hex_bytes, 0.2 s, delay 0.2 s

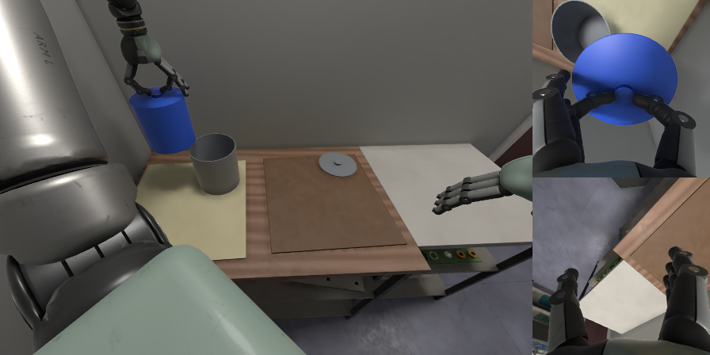R 414 328 209, 0 100 0, -76 0 64, 126, tips 0 -75 145, 23 74 147, 0 74 147, -23 74 147. L -324 256 607, 0 100 0, -93 0 -37, 22, tips 0 24 132, 23 -78 145, 0 -15 133, -23 -86 142. Base. Head 40 45. Camera 631, 0 71 70, 100 0 0

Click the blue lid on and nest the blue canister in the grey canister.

80080080080080080000080080080080080080080080080080080080083A78C803800800800F20800800800800800800800800800800800800800800800800800
